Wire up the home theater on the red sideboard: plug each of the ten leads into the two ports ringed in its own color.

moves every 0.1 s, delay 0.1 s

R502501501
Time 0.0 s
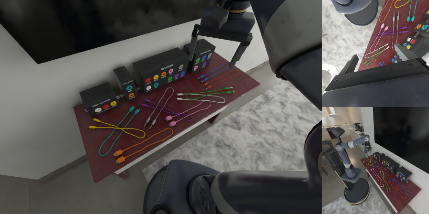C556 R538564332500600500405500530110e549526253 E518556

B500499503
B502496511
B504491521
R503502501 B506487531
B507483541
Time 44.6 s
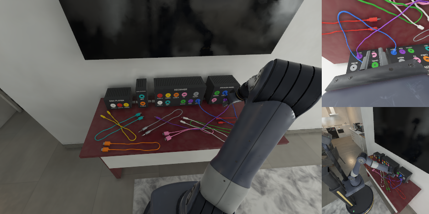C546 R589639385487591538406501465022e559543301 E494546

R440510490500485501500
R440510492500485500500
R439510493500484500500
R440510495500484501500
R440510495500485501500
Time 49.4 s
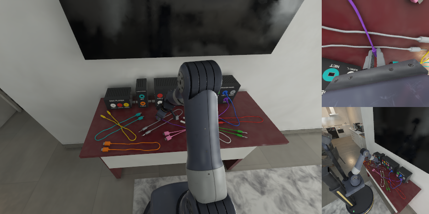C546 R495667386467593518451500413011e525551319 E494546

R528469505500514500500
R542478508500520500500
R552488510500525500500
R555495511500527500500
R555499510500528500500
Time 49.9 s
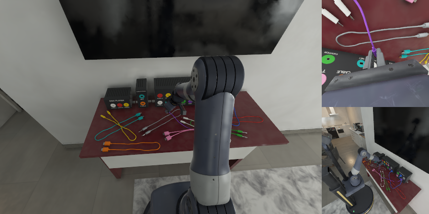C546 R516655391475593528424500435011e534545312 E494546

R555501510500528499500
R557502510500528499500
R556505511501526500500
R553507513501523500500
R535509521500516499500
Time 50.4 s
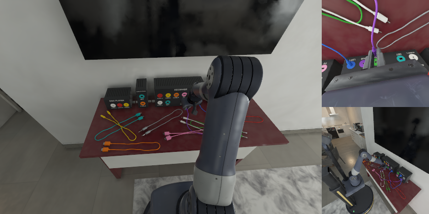C546 R546656397492593537402499480011e543547315 E494546

R515508527500509499500
R503506523500504499500
R500502513
R499500506
R499500503
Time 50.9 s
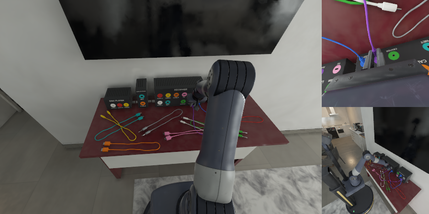C546 R552659407498593537400501493011e544553321 E494546

hold
R500501500
hold
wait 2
R500502500500500501500
R501503502
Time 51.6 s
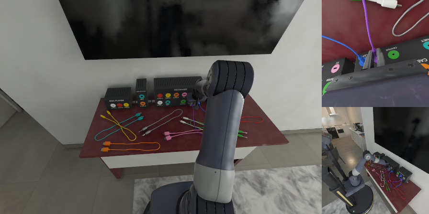C546 R552659408497593537400500492011e544553322 E494546

R501503503
R500501504
R500500505
R500500505
R499501505
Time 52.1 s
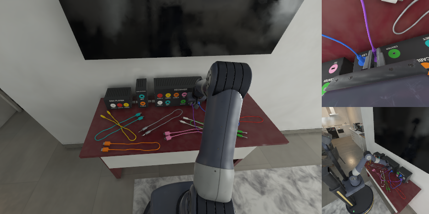C546 R552660411497593537400500492011e545555324 E494546

R500501506
R500501506
R500501506
R500501508
R500501509
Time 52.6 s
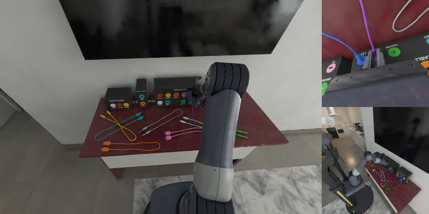C546 R552660413497593536400499492011e545556326 E494546

R500500510
R500500509
hold
hold
R500500504
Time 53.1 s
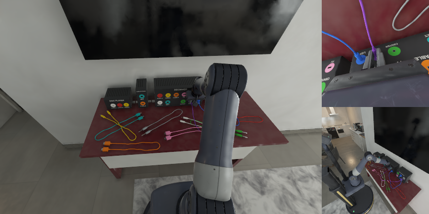C546 R552660414497594535400499492011e545557327 E494546

R500500499
R500500498
hold
hold
R500500499500500500513
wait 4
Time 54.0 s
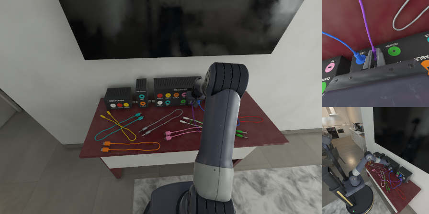C546 R552660413497593537400500493011e545556325 E494546

hold
hold
hold
R501496496
R501488491
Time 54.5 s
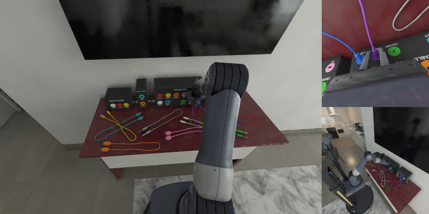C546 R552659413497593537400500492024e545556324 E494546

R499480484500497500500
R494475476500491500500
R484479473500484500500
R472491474500478500500
R464500476500473500500
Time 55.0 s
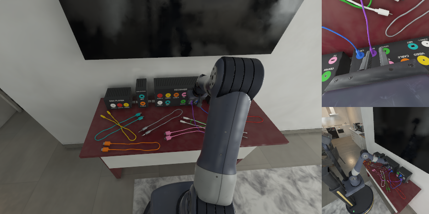C546 R545649401489593536404500471024e543546313 E494546

R463503478500472500500
R466503479500472500500
R467503480499471500500
R470503481499472500500
R470503480500472501500
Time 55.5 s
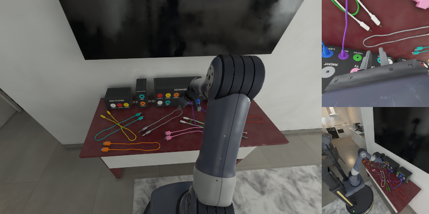C546 R526650390473593525433500426024e539544311 E494546

R470502480500472501500
R471503481500472500500
R471503480500472500500
R471503480500472500500
R471503480500472500500
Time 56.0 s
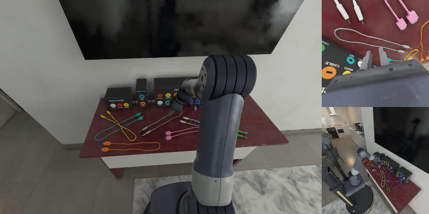C546 R510651379464593508480500402024e534544311 E494546

R471503479500472500500
R471503479499472500500
R469503478499472501500
R467503477500472501500
R465503476500472500500
